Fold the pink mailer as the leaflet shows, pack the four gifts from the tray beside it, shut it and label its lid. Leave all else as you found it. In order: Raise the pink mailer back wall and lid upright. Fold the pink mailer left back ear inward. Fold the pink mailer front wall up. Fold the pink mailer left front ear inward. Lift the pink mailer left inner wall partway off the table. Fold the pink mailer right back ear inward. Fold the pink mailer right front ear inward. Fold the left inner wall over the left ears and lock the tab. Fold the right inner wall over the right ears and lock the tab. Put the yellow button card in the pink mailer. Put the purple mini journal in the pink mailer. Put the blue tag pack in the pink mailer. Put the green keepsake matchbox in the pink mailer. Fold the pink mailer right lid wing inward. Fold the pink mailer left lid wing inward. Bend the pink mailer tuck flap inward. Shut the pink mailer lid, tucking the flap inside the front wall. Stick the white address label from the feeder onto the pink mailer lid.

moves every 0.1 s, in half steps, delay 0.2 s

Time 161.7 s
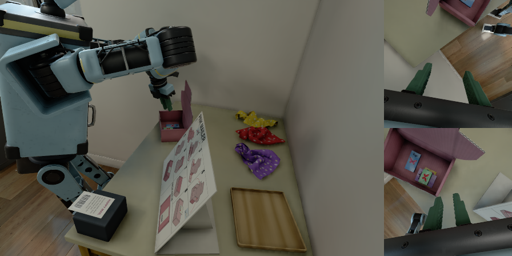C530 R479612482526595517574491434020e490529407 L469596570500600501410500457058e398572582

B495534463
B496531466
B496528469
B496525473
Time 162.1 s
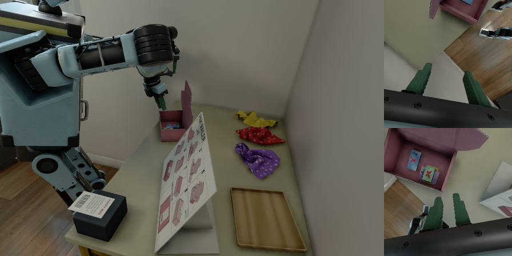C530 R473612483528595514566491426020e475529407 L472596572500600501405500468058e403572591

B497521478
B497516483
B498510488
B499505494
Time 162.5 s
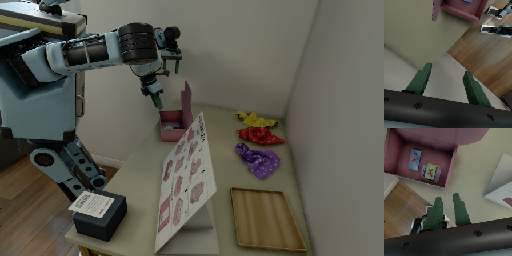C530 R469612485529595511561491421020e466529409 L475596573500600500403500475058e407572597

hold
hold
hold
hold
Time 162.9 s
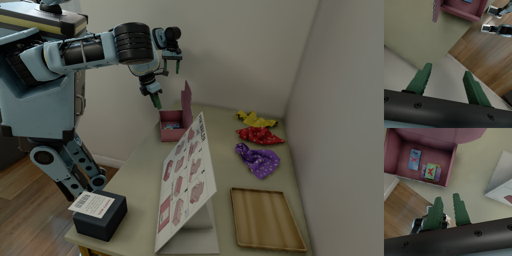C530 R469612484529595511560491420020e465529409 L476596572500600501403500476058e408572598

R545492494505478497493 L528510464502502492500e515486490
R591484487512458493488 L559522427503504482500e531472477
R611482481515450492500 L573524408503504480500e538470467
R609482482515450492495 L570524411503504480496e541484455
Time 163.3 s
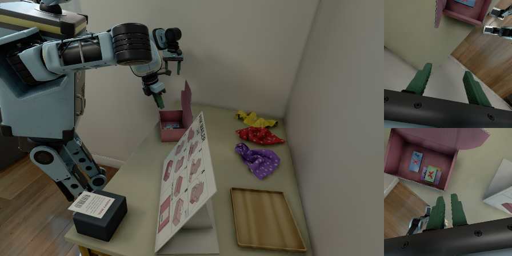C530 R478610484529594519571493430005e463530401 L481599565506600502403506477058e411569595

R606486492513456491500 L558522416504502486500e544498444
R608492500511462491500 L547516418502502494485
R608506509508474494500 L535510416496502505500
R602512515507488496500 L525504418496502514487
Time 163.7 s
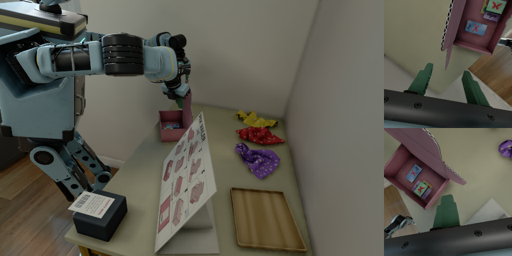C530 R502608481524590537590494456000e462536392 L494603546515599504403516480041e421567584

R561510513 L518502420495500517500
R519504505501498498500 L514500427495500517471
Re501494504 L504498454
R498500499 L500500484499500502500
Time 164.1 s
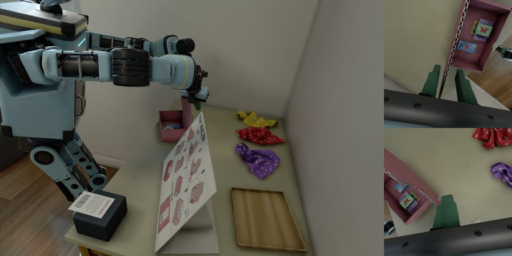C530 R516610483523588541592494461000e465542397 L499604529503600501402503480015e430564566

hold
hold
hold
hold
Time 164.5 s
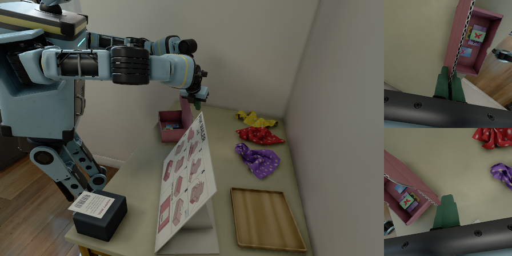C530 R516610483523588541592493462000e465541397 L499603527502600500402502480002e431564563

L499504502
R499502502 L499506502
R495522505
R489544509
R487552511
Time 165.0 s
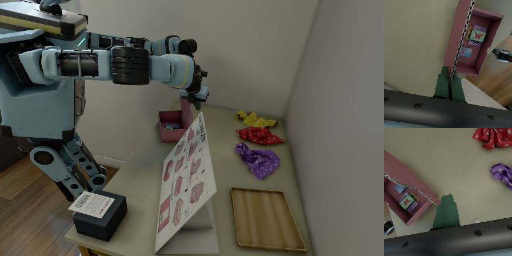C530 R515612483524588541592493461000e465542397 L499603527503600500402503480002e431564564

R483546510502502501500
R469530500504510501500e498500493
R457512490507518504500e492486477
R450502493509522505500
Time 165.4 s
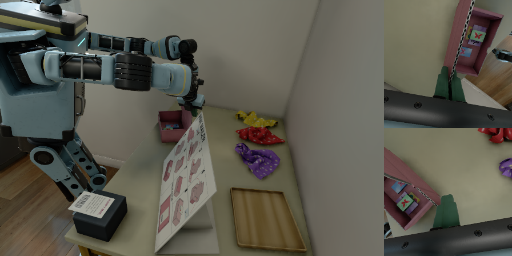C530 R511621485525588542591494458000e465545398 L499603527502600500402502480002e431564564

R446504500513526506500
R449506513520536510500 L503506503
R457506521527544514500
R462504531531546515500
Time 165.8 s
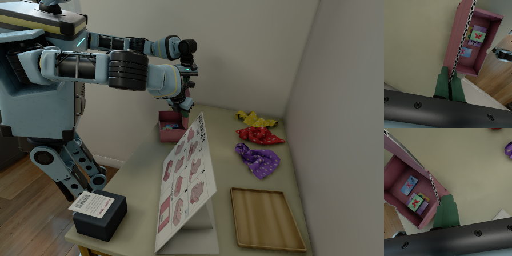C530 R500622485530584545580503440000e463545393 L499603527502600500402502481002e430564563

R469504539531548515500
R479502546531552517500
R490500551526552518500
R502498554523550515500e510544546
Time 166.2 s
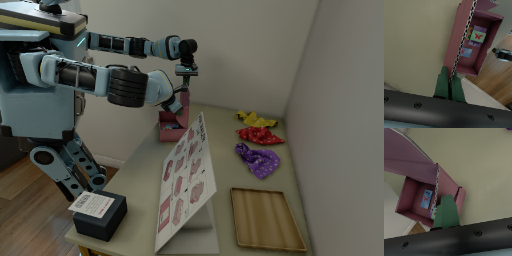C530 R493623492540577550552527419000e463556392 L499603527502600500402502481002e431564563

R514498554518546509500e509536556
R528498549509534498500e510526561
R535498541500522492500e508512560
R523500523498510493500
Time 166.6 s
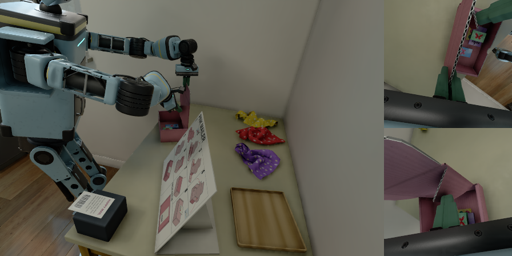C530 R496622503551573545522540411000e465564404 L499603527503600500402503480002e430564563

R510498509
hold
hold
hold
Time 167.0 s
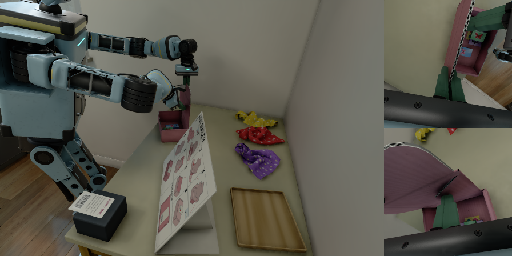C530 R499622506555572542519538410000e466565408 L499603527503600500402503480002e430564563

hold
R481470480
R462444463496496499510 L498506499499500502512
R472446457484478500500 L498506499
R492468462470460502516 L500504500500500500521
R505478466466450503500e498430477 L502498501
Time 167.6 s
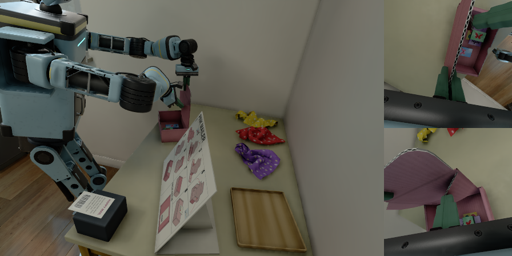C530 R494615501554573542522536409010e466559401 L499604527502600500402502480014e430564563

R511484468464448503509 L500498508501500498510
R513484468464448503500 L489498547503500490500
R511482468464448505510 L482496588505498481505
R510484470464450505500 L477500606502494478500
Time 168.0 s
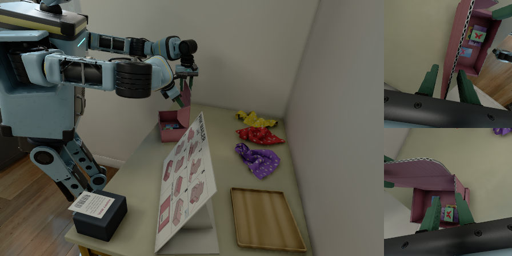C530 R495610494538584539554514417029e465545398 L499604529504600501402504480038e429565568

R510484470464448503510 L479502598497488481493e443514594
R512486472464448503500 L486506573486472490500
R515488477465448501504 L496508546475458499491
R517494490468446497500 L499514535470450504500
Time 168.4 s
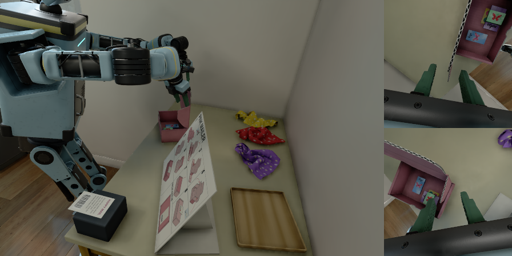C530 R498606487523594527581497442050e465539400 L494604550518598501405518473036e418569588

R520498503473444493503 L500512531468448504493
R521502514475442491500e506492547 L499512533465448505500
R521504520475442491500 L500512531466450503494
R517502528479448494500 L500512531468450504500
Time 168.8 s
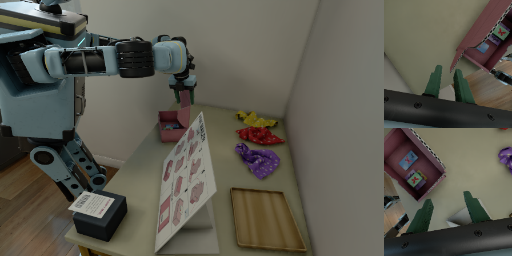C530 R502605485517598513597485481057e466537409 L494606557519597484422505437022e412574593

R513504537482454497486 L498512531468450504494
R501504556488472507500 L501512527467450506500
R488502575492492514479 L504514522467452506500
R481500586495500519500 L508518510464454509500
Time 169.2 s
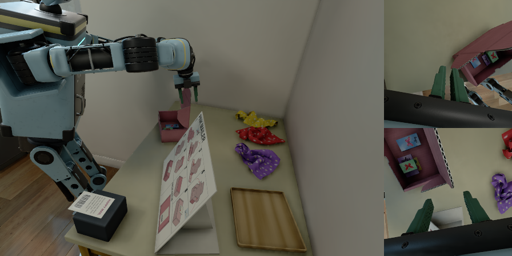C530 R505605492516599504597483520043e467539423 L494608564526591468451484414009e405580597

R480502582495500519471e482516603 L509520505463456513497
R488502551e486508567 L511520497461458514500e490520497
R498500516499500502500e494502521 L514520495461458514495
L514518495463456515500
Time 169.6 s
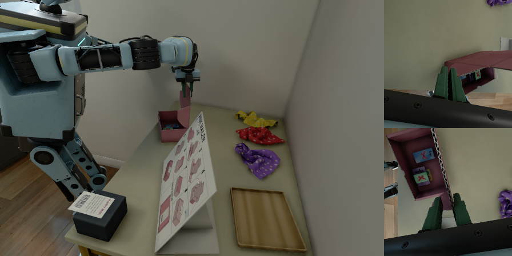C530 R501606510503600500598497522007e464542443 L496612566532583454484457411003e402585597

R501502498 L512522495465460515500
R500504500 L508512500477474508500
L503504497
R500502500 L499508479
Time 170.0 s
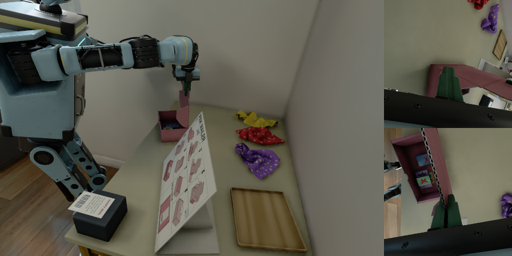C530 R501606510503600500598497522002e464542443 L499616565539572443515434426000e400590596

L499518458
L499520452
L493516457
L474510472
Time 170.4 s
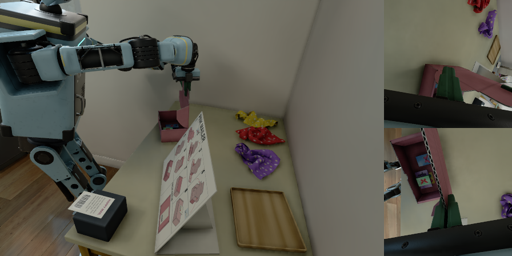C530 R501606510503600500598497522002e464542443 L499618559540571443516433428000e400593594

L459504485501498498500
L454500487501496496500
L456500478501496496500
L466500466502496494500
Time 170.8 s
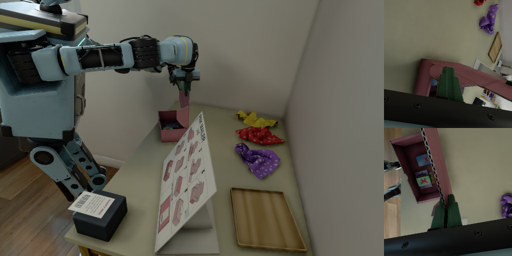C530 R501606510503600500598497522002e464542443 L492620553541571443516433427000e392597597

L474502458504494493500
L484502452506494493500
L493502448510492492500
L504504449522490489500
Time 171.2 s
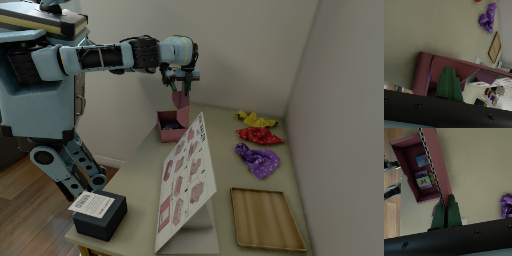C530 R501606510502600500597498523002e464542443 L485620546548570447516434427000e386600598

L513504452530488488500
L526502457532486488500
L534500460533488486500
L544500468531490486500
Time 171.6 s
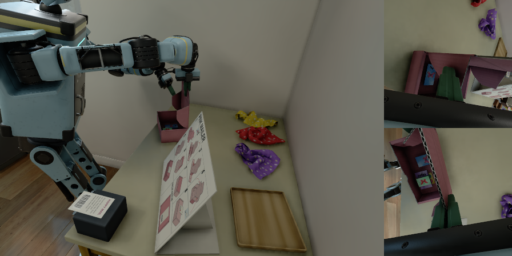C530 R501606510503600500597498522002e464542442 L486621536558573464518446418000e391602593

L547498480526492487500
L530498489515494492500
L514498494505498495500
hold
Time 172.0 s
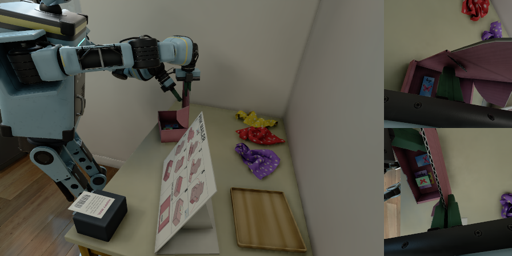C530 R502606510504600500598496520002e464542442 L494621531567573484520461410000e398603586

hold
R498502501 L474472512500502500500
R501502502501498504500 L442450522503508503512e475478547
R504502501501500502500 L426468529512532509500e467462566
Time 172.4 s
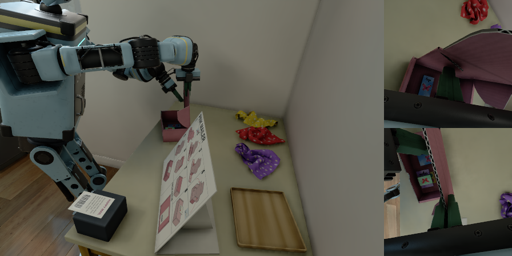C530 R502606510504600500598496520002e464542443 L494620530568572484520462410000e398602587

R506502502 L429502532518560517519
R508500500502502501500 L442526532521574520500
R508500500 L459532530521576514517
L481536524519576505500
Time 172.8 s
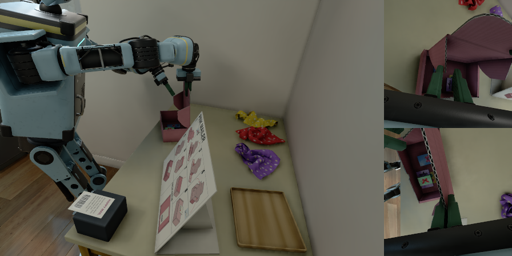C530 R503606510503600500598497521002e464543444 L479616537555579474494472404025e391594600

L499538520516578496519
L510540517513580491500
L512540518513580491519
L512540516513580491500
